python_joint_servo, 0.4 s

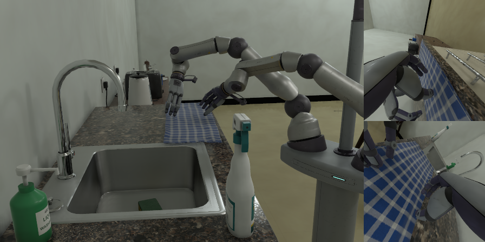R joints 46 26 63 31 75 -119, 425 -596 954, 29 -11 -95, 53 85 7, 49, tips 17 19 137, 25 84 138, 6 84 138, -15 84 134. L joints -69 70 53 33 24 -99, 296 -507 954, 46 -49 -74, 63 77 -11, 49, tips 17 -19 137, 25 -84 138, 5 -84 138, -15 -85 134. Camera 1336 766 1387, -55 -78 -28, -81 58 -3
right.servo_j([0.803, 0.451, 1.101, 0.546, 1.309, -2.085])
right.gripper.move(0.049)
right.move_thumb(0.017, 0.019, 0.137)
right.move_index(0.025, 0.084, 0.138)
right.move_middle(0.006, 0.084, 0.138)
right.move_ring(-0.015, 0.084, 0.134)
left.servo_j([-1.212, 1.220, 0.923, 0.576, 0.427, -1.722])
left.gripper.move(0.049)
left.move_thumb(0.017, -0.019, 0.137)
left.move_index(0.025, -0.084, 0.138)
left.move_middle(0.005, -0.084, 0.138)
left.move_ring(-0.015, -0.085, 0.134)

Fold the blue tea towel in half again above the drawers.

right.servo_j([0.809, 0.468, 1.149, 0.557, 1.257, -2.124])
right.gripper.move(0.050)
right.move_thumb(0.017, 0.018, 0.137)
right.move_middle(0.005, 0.085, 0.138)
right.move_ring(-0.015, 0.085, 0.134)
left.servo_j([-1.220, 1.241, 0.959, 0.565, 0.371, -1.717])
left.move_thumb(0.017, -0.018, 0.137)
